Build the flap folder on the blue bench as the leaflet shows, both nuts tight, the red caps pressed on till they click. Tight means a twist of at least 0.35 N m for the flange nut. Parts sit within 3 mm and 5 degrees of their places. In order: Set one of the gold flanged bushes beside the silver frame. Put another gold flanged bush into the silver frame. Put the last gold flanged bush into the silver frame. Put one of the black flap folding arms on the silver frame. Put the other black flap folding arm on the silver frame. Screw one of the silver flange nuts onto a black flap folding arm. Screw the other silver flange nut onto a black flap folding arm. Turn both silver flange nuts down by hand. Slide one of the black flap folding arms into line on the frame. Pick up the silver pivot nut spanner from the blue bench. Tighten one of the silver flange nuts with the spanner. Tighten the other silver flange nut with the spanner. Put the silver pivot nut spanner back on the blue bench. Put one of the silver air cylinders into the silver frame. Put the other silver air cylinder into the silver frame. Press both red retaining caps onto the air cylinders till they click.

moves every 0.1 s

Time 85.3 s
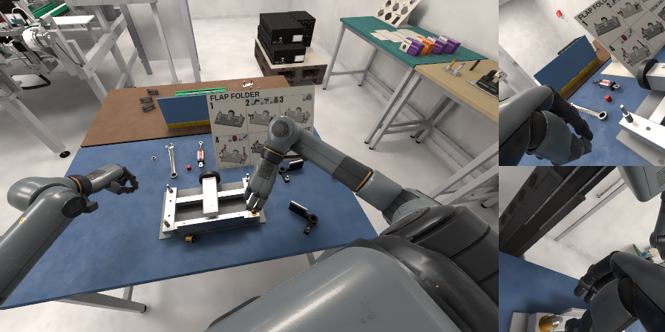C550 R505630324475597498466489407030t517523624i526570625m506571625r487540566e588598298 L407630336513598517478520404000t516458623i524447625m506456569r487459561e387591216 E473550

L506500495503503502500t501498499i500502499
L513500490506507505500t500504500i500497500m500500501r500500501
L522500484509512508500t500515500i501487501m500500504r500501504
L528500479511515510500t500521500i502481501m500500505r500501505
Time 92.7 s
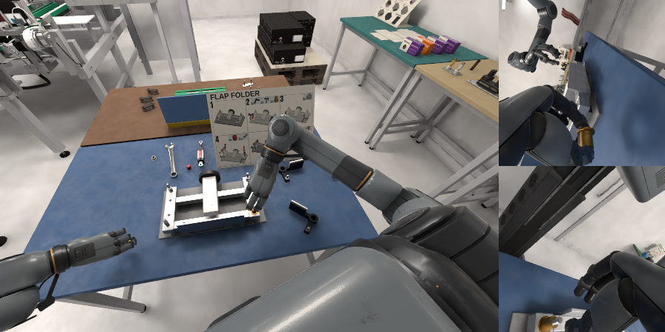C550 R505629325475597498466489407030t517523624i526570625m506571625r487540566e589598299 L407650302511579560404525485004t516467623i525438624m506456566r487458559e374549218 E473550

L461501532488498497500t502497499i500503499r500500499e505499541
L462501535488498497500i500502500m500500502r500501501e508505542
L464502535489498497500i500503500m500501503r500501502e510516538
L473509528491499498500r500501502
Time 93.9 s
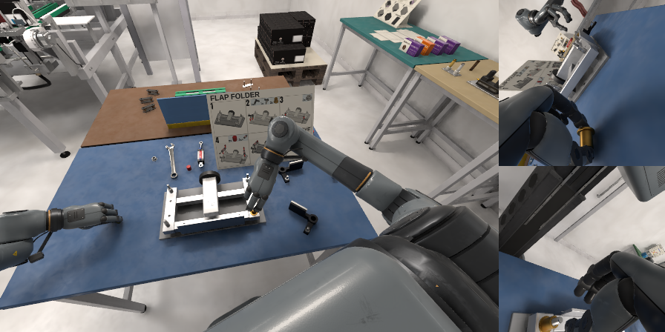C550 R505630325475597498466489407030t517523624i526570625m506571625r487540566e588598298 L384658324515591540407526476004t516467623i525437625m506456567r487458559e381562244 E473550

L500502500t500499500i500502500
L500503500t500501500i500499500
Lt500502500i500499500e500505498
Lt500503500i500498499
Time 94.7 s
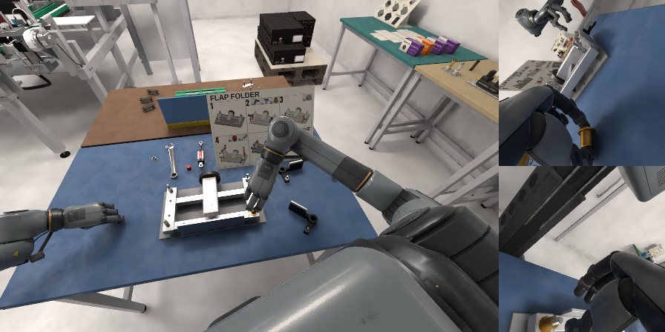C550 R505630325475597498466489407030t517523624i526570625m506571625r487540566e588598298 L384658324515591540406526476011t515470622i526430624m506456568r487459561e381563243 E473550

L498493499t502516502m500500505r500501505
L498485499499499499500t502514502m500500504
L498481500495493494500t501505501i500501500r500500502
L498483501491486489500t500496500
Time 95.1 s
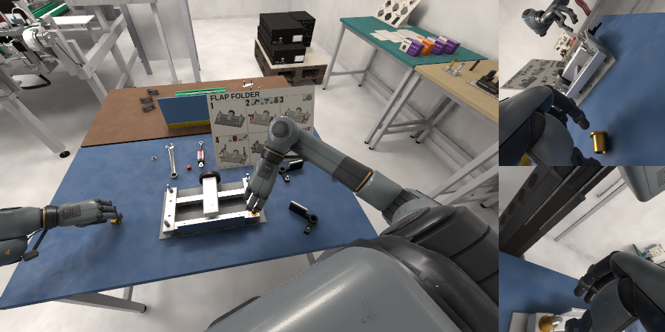C550 R505630324475597498466489407030t517523624i526570625m506571625r487540566e589598298 L384653324516591537409528471027t517486624i526428625m506456574r487460566e380559241 E473550

L498489500488482485500t499494500r500500501
L498494501488481484500
L497497501487481485500t500497500
L497498501486480485500
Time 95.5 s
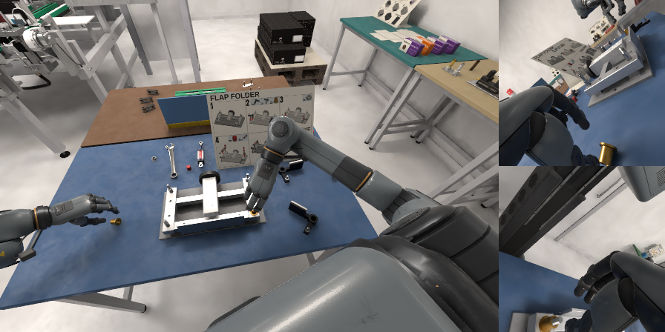C550 R505630325475597498466489407030t517523624i526570625m506571625r487540566e588598298 L383650324528592526429538441021t517480624i526428625m506456575r487460567e379558240 E473550

L497498500485480485500
L498499500485480486500
L497500500484481487500
L497502500483481488500e498499496
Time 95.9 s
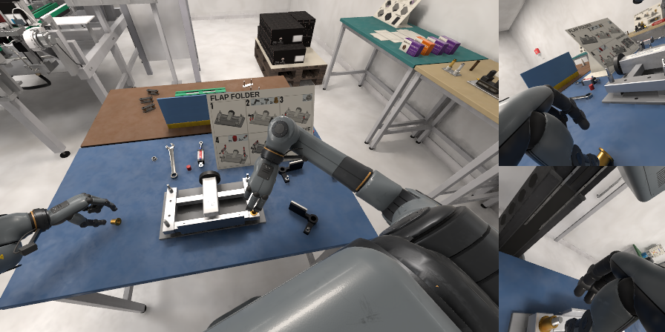C550 R505630325475597498466489407030t517523624i526570625m506571625r487540566e588598298 L382649324540590517455535418020t517479624i526428625m506456575r487460567e378557239 E473550

L497503501483481488500
L497503501483481488500
L497503501482481489500e499498500
L498504501481482489500
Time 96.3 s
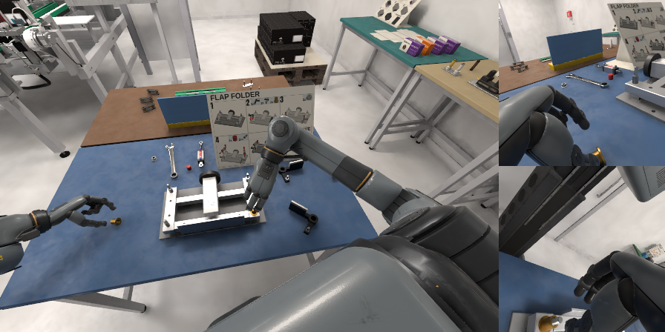C550 R505630325475597498466489407030t517523624i526570625m506571625r487540566e589598298 L381650323554584506490513401020t517479624i526428625m506456575r487460567e378556238 E473550

R500500500 L498505500482483490500e500500502
L498504500484485491500e501498502
L498504499487488493500e500501502
L499502500491492495500e500502502
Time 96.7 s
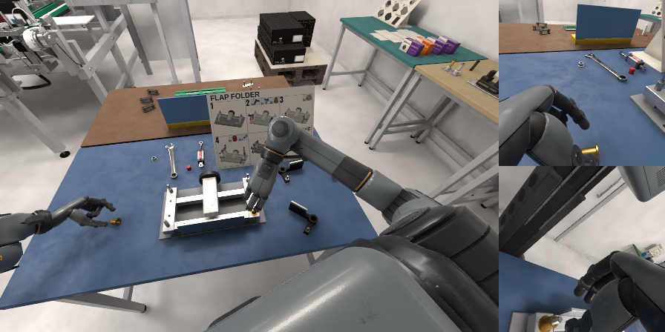C550 R505630325475597498466489407030t517523624i526570625m506571625r487540566e588598298 L381652323565576500513489401020t517479624i526428625m506456575r487460567e378556239 E473550

L499501500
L499500500499499499500
L500500500
hold
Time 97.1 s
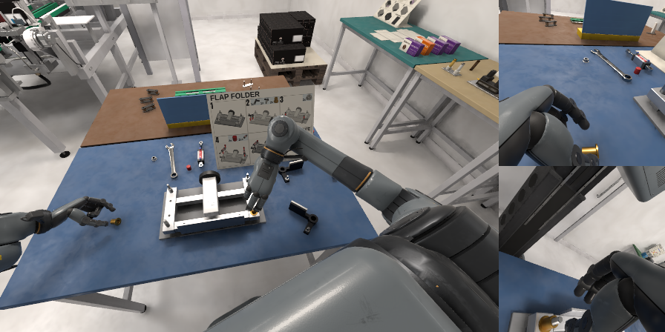C550 R505630325475597498466489407030t517523624i526570625m506571625r487540566e588598298 L381652323567574499516485402020t517479624i526428625m506456575r487460567e379556240 E473550

L501501499
L502508498501501500500
L503515496501502500500
L503517497
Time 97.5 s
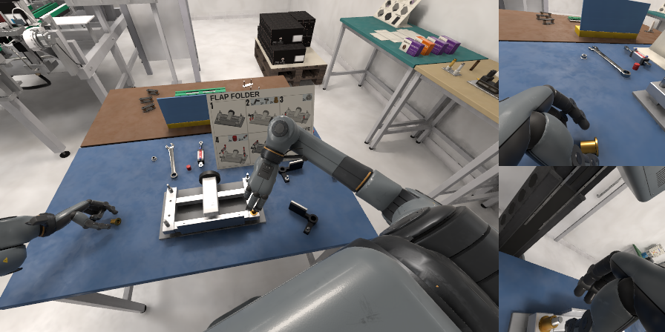C550 R505630325475597498466489407030t517523624i526570625m506571625r487540566e588598298 L381656322567574499514486402020t517479624i526428625m506456575r487460567e379559240 E473550

L502515499
L501509500
hold
hold
Lt500496500i500503500
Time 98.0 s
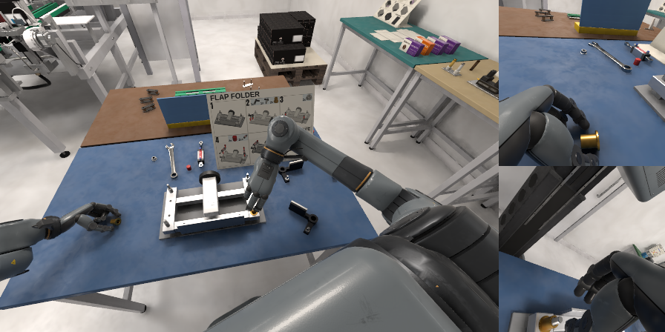C550 R505630325475597498466489407030t517523624i526570625m506571625r487540566e588598298 L382660322567574499514486402020t517479624i526429625m506456575r487460567e380562241 E473550

Lt500494500i500505500
Lt500494500i500506500
L500499500t500494500i500506500
Lt500494500i500506500
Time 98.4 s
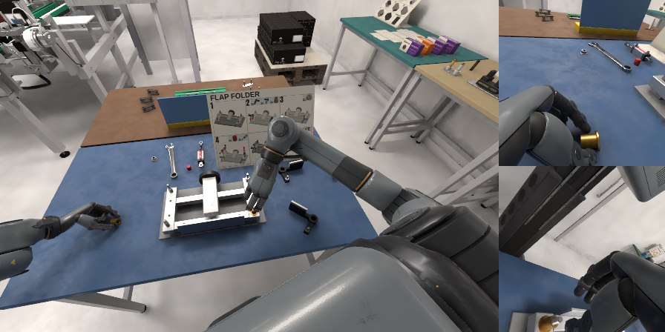C550 R505630325475597498466489407030t517523624i526570625m506571625r487540566e588598298 L382660322567574499514486402010t517472624i525435625m506456575r487460567e380562240 E473550

Lt500495500i500506500
Lt500494500i500506500
Lt500497499i500503499
Lt501494498i500506498m500500498r500500498
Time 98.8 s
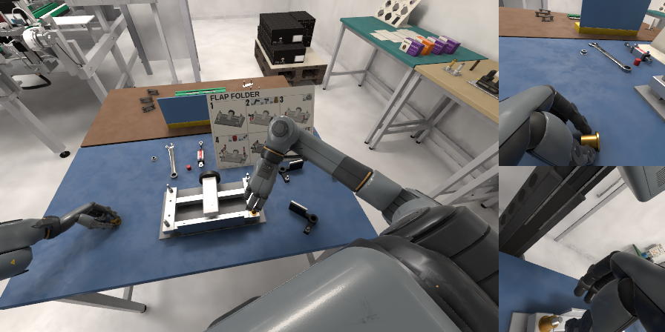C550 R505630325475597498466489407030t517523624i526570625m506571625r487540566e588598298 L382659322567574499514486402005t517469624i525439625m506456575r487460567e380562241 E473550

Lm500500497r500500497
Lt501492498i499507498m500500497r500500497
Lm500500497r500500497
hold
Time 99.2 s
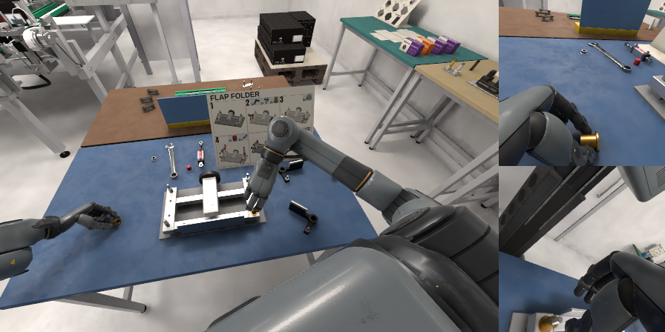C550 R505630325475597498466489407030t517523624i526570625m506571625r487540566e588598298 L382659322567574499514486402004t516468624i525440625m506456570r487460563e380562241 E473550

Lm500500497r500500497
hold
hold
Lm500500498r500499499
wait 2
L500496500501501502500
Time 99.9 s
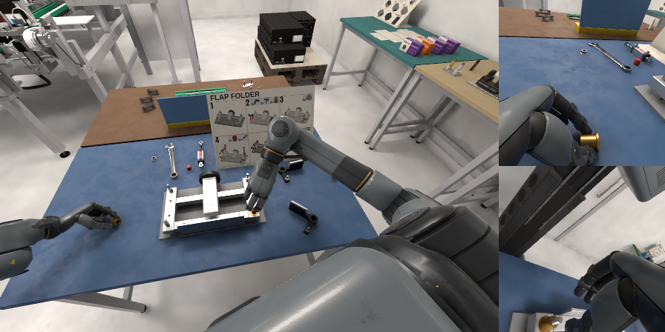C550 R505630325475597498466489407030t517523624i526570625m506571625r487540566e588598298 L382659322567574499514486402004t516468624i525440625m506456567r487459560e380562241 E473550

L500492500501501505500
L501492500501502510500
L502494499502503514500
L503494500503504516500
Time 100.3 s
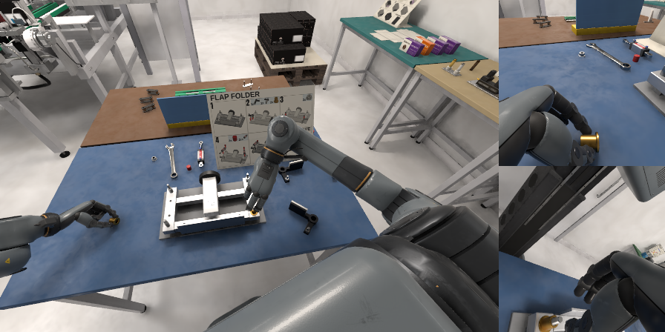C550 R505630325475597498466489407030t517523624i526570625m506571625r487540566e588598298 L382657322556583499513490401004t516468624i525440625m506456567r487459560e378556237 E473550

L503495500504504517500
L503496500504504518500
L503497499504504518500
L504498499504504517500
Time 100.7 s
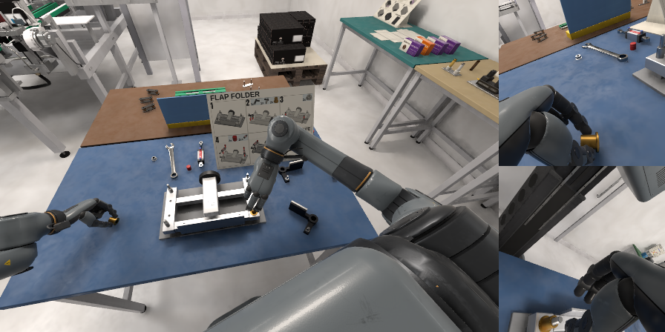C550 R505630325475597498466489407030t517523624i526570625m506571625r487540566e588598298 L382656322532595501508499400004t516468624i525440625m506456567r487459560e376552231 E473550

L504498499504504517500
L503498499505504517500t503492499i499507498
L503499499505504517500
L503500499505504517500
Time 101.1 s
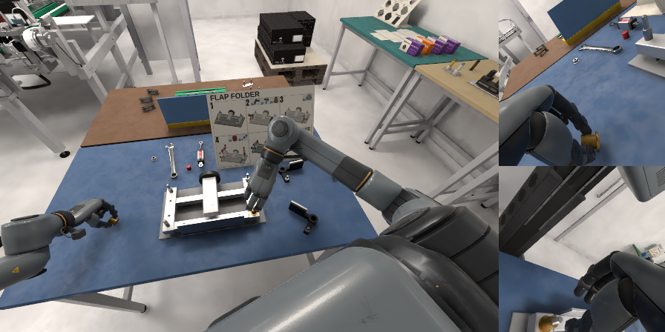C550 R505630325475597498466489407030t517523624i526570625m506571625r487540566e588598298 L383655322507600507502507400004t517468624i525439625m506456567r487459560e375555224 E473550

L504499499505504517500
L503500499506504517500
L503500499507504516500t502494498i500506498m500500501
L504501498507504516500r500500501
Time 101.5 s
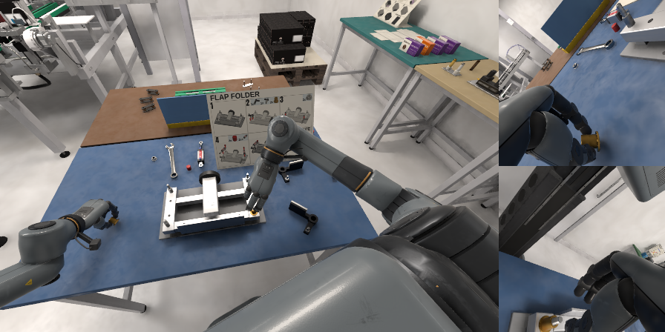C550 R505630325475597498466489407030t517523624i526570625m506571625r487540566e588598298 L383655322485598515494514401004t517468625i525439625m506456567r487459560e375562218 E473550

L503501498507504517500m500500502
L503501499506504517500
L503501499506504517500
L504502499507504516500e503511498
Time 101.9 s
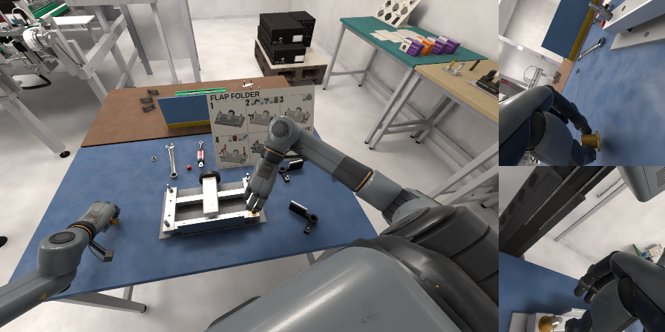C550 R505630325475597498466489407030t517523624i526570625m506571625r487540566e588598298 L383655322462589525484521404004t517468624i525439625m506456568r487459560e377569214 E473550

L503502499507504516500
L503503499507504515500
L502504499506503513500
L501504498504502509500
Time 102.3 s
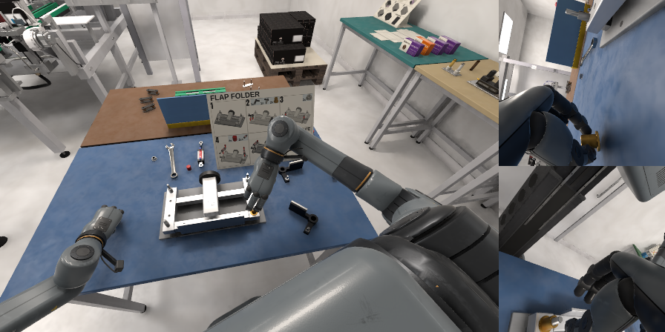C550 R505630325475597498466489407030t517523624i526570625m506571625r487540566e588598298 L384655322443573538472526408004t517468624i525439625m506456569r487459560e378574214 E473550

L501503499503502506500
hold
L500501500501500501500
hold
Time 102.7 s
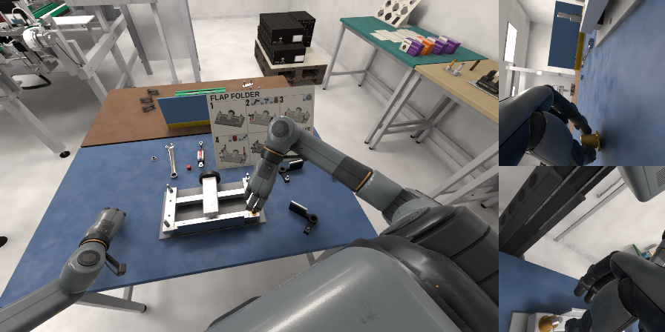C550 R505630325475597498466489407030t517523624i526570625m506571625r487540566e588598298 L384656322440569541469527409004t517468624i525439625m506456569r487459560e379576214 E473550

hold
Lt500495499i499505499
L500501500t500498500i500502500
Lt500501500i500499500
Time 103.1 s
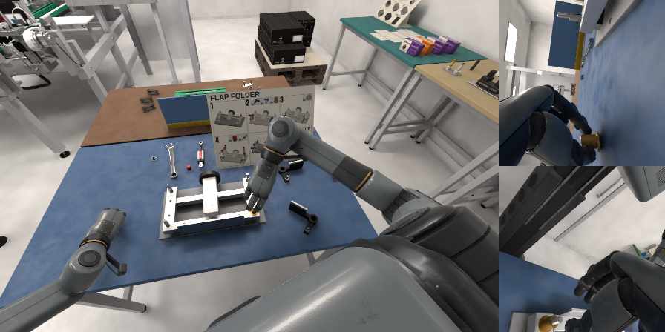C550 R505630325475597498466489407030t517523624i526570625m506571625r487540566e588598298 L384656322440568541469527409005t517469624i525439626m506456569r487459560e379576214 E473550

Lt501501500
Lt501502500i500498500
Lt500502500i500498500
Lt500505500i501495500m500500501r500500501
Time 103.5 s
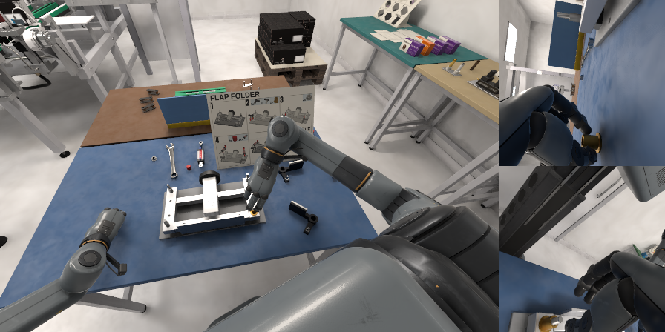C550 R505630325475597498466489407030t517523624i526570625m506571625r487540566e588598298 L384657322440568541469527409008t517471624i525437626m506456569r487459560e379576214 E473550

L500498500t500509499i501490499m500500503r500501503
L500490500t500510499i501490499m500500505r500501504
L500481500498501499500r500501504
L499481500492505495500m500500503r500500503
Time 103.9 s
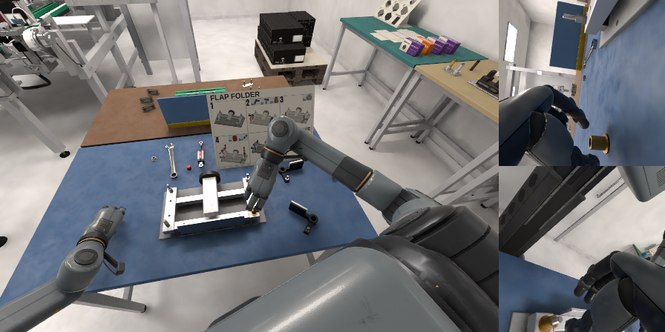C550 R505630325475597498466489407030t517523624i526570625m506571625r487540566e588598298 L384653321440569540469526409023t517481624i526426625m506456573r487460565e378573213 E473550

L499485501486510490500t500501500
L499490502482514487500r500500501
L500493502481515486500
L499495502482514486500
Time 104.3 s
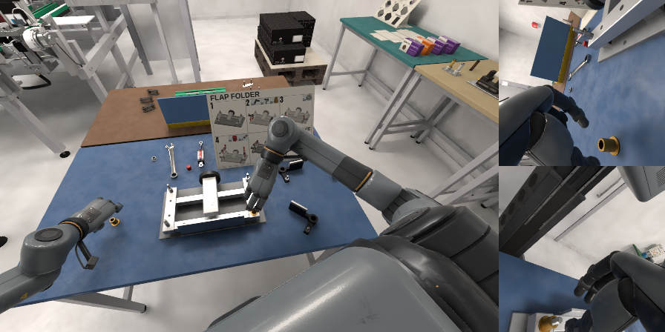C550 R505630325475597498466489407030t517523624i526570625m506571625r487540566e588598299 L385649322460586530455510411025t517482624i526425625m506456575r487460566e375559215 E473550

L499495503483513487500
L498495502486510490500
L498496501491506493500
L499499500495503496500
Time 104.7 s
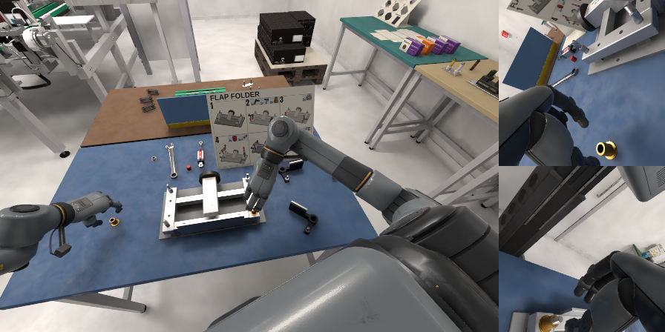C550 R505630324475597498466489407030t517523624i526570625m506571625r487540566e588598298 L385647322476596518443501418025t517482624i526425625m506456575r487460566e375546227 E473550

hold
hold
hold
hold
Lt499503500i500496501m500500504
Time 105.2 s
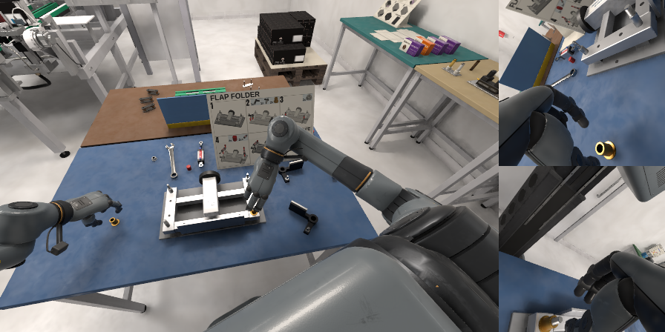C550 R505630325475597498466489407030t517523624i526570625m506571625r487540566e588598298 L385647322479597515442500419025t517482624i526425625m506456575r487460566e375545228 E473550

Lt499512501i501485502m500495522
Lt500523500i502477500m500476541
Lt500526498i502478498m500445542
Lt501519497i502484497m500445525
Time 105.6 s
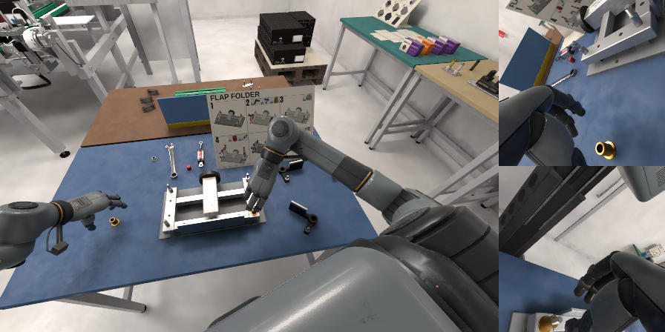C550 R505630325475597498466489407030t517523624i526570625m506571625r487540566e588598298 L385647322479597515442500419070t517504624i528403625m506431618r487460566e375545228 E473550

Li501491498m500466506
Lt500503499m500485499
hold
hold
Lm500499500
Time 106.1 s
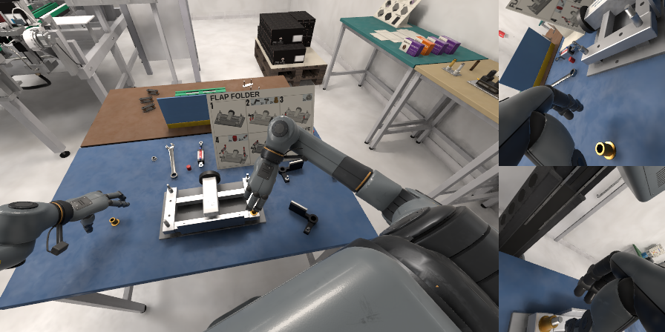C550 R505630325475597498466489407030t517523624i526570625m506571625r487540566e588598298 L385647322479597515442500418096t517513622i529394623m506393624r487460566e375545228 E473550

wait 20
Lt500490502i500503501m500504500
Lt500484502i499509501m500510500
Lt500483501i499511501m500513500
Lt500488500i499512500m500513500
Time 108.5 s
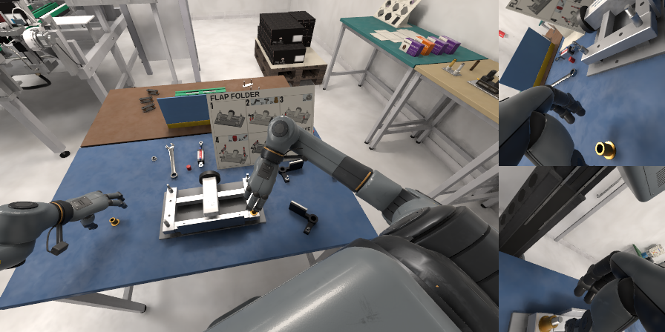C550 R505630325475597498466489407030t517523624i526570625m506571625r487540566e588598298 L385647322479597515442500419079t517498624i528403625m506402624r487460566e375545228 E473550

Lt500488500i499512500m500512500
Lt500488500i499512500m500512500
Lt500490500i499512500m500512500
Li499512500m500512500
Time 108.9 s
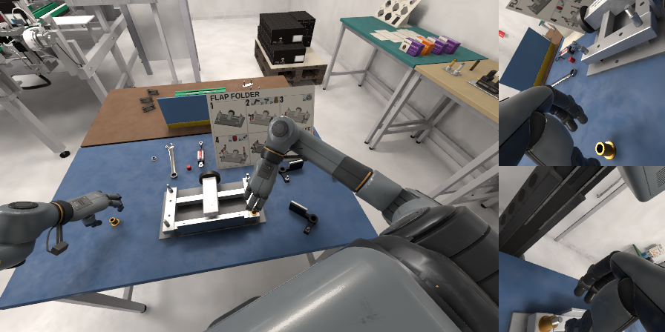C550 R505630325475597498466489407030t517523624i526570625m506571625r487540566e588598298 L385647322479597515442500418046t517483624i527420625m506420624r487460566e375545228 E473550

Li499511500m500511500
Lt500498500i500505500m500505500
Lt500498500i500503500m500503500
Lt500497500
Lt500496499i500503499m500503499
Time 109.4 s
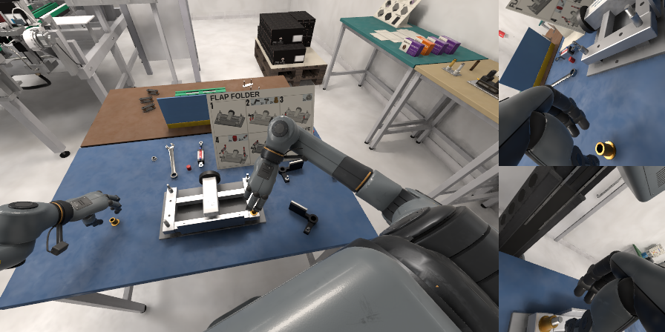C550 R505630325475597498466489407030t517523624i526570625m506571625r487540566e588598298 L385647322479597515442500418035t517480624i526428625m506428624r487460566e375545228 E473550

Lt501484497i499509498m500509498r500500498
L500501500500500501500t500496500i500502500m500501500r500499500
L500505500502502502500t499503501i500497501m500497501r500500501
L500510499503504504500
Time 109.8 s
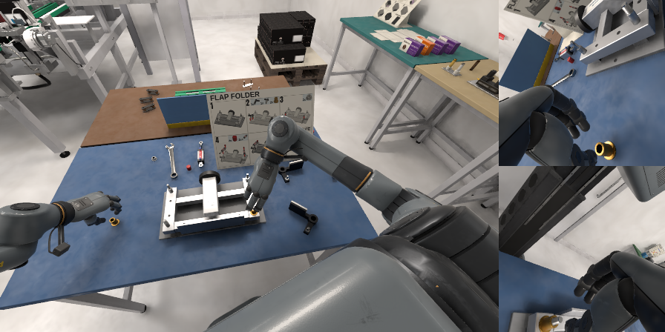C550 R505630325475597498466489407030t517523624i526570625m506571625r487540566e588598298 L385648322478596517441500419025t517473623i525432624m506431624r487459566e375546228 E473550

L499516498504505506500
L499518499505505507500t500502500
L499519499504504505500
L499515500
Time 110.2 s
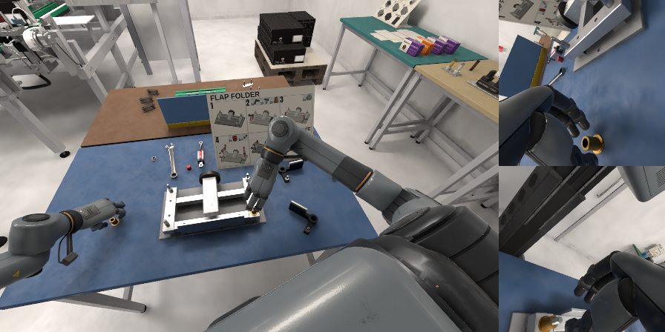C550 R505630325475597498466489407030t517523624i526570625m506571625r487540566e588598298 L384655322471593524436500423032t516477623i526429625m506429624r487460567e375556225 E473550

L501508500
hold
hold
hold
Lt500497500i500503500m500503500
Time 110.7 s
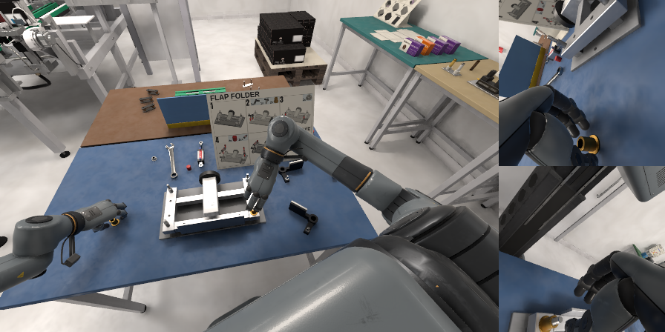C550 R505630325475597498466489407030t517523624i526570625m506571625r487540566e588598298 L384657322471592524435500424032t517478623i526429625m506429624r487460567e375558224 E473550

Lt500495500i500505500m500505500
Lt500495500i500505500
Lt500496500i500505500m500505500
Lt500496500i500505500m500505500
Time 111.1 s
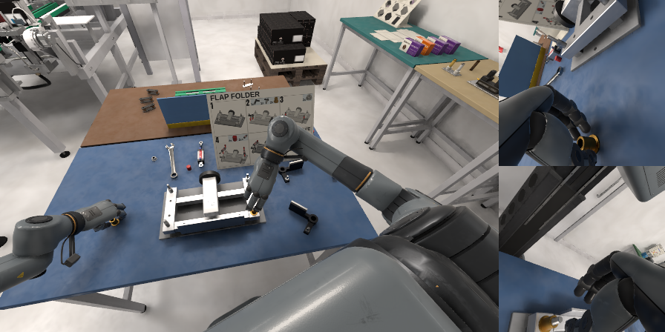C550 R505630325475597498466489407030t517523624i526570625m506571625r487540566e588598298 L384657322471593524435500424021t517472623i525435625m506435624r487460567e375558224 E473550

Li499505500m500505500
Lt500496500i499506500m500505500
Lt500496500i499506500m500505500
Lt500501500i500501500m500505500
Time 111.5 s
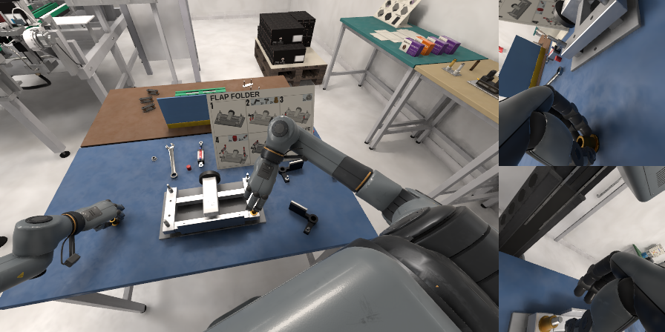C550 R505630325475597498466489407030t517523624i526570625m506571625r487540566e588598298 L384657322471593524435500424013t517470624i525440625m506440625r487460567e375558224 E473550

Lt500498499i500503499m500501499
Lt501493499i500504499m500501499r500500498
Lm500500499r500500497
L500498500t501494499i500503499r500500497
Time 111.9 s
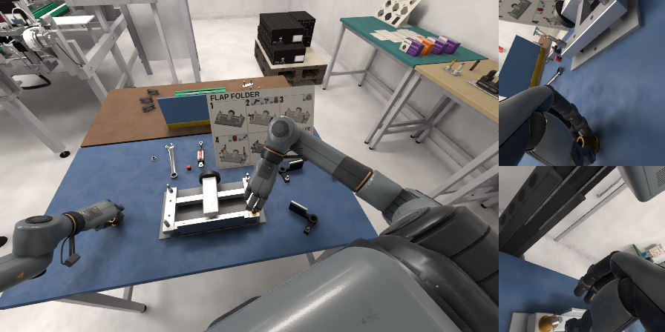C550 R505630325475597498466489407030t517523624i526570625m506571625r487540566e588598298 L384657322471593524435500424011t517469624i525441625m506441624r487460565e375558224 E473550

L500491500t501495499r500500497
L500484500
L500481500r500499498
L500484500
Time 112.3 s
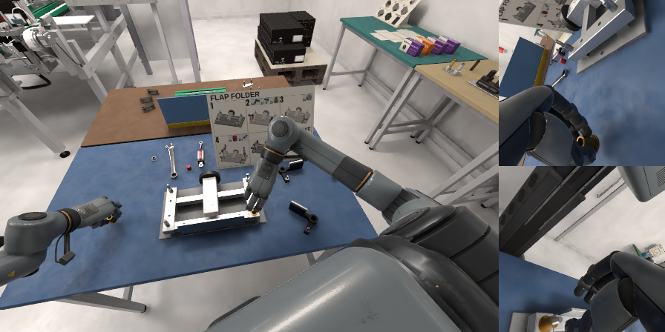C550 R505630325475597498466489407030t517523624i526570625m506571625r487540566e588598298 L384652322471592524435500424011t517469624i525441625m506441624r487459562e375553224 E473550

L500491500
L500497500
hold
Lr500500499
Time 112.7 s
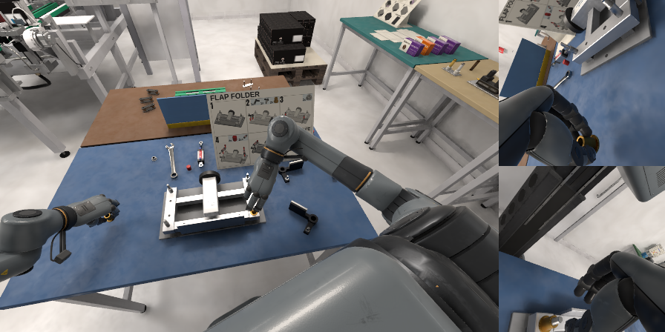C550 R505630325475597498466489407030t517523624i526570625m506571625r487540566e588598298 L384649322471593524435500424011t517469624i525441625m506441624r487459561e374551224 E473550

L500497500
L501489500t500495498m500502499
L503479500
L511469499500502500500i500504499
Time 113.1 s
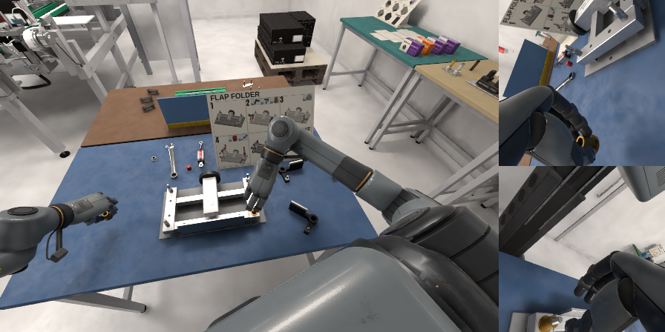C550 R505630325475597498466489407030t517523624i526570625m506571625r487540566e588598298 L384646322471592524435500424011t516469624i525441625m506441624r487459561e374547223 E473550

L522464497499503499500
L535468494498505499500r500500499
L544477493498507499500
L550487493498507498500
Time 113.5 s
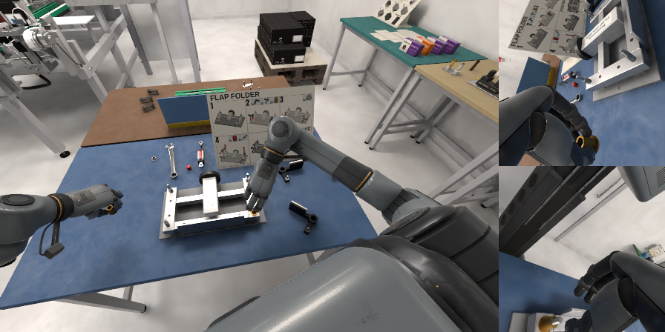C550 R505630325475597498466489407030t517523624i526570625m506571625r487540566e588598298 L398632320474593525430500429011t516469623i525441625m506441624r487459560e376532225 E473550

L552494492498508498500
L552498492498508498500
L551501492498508498500
L548503493498507499500
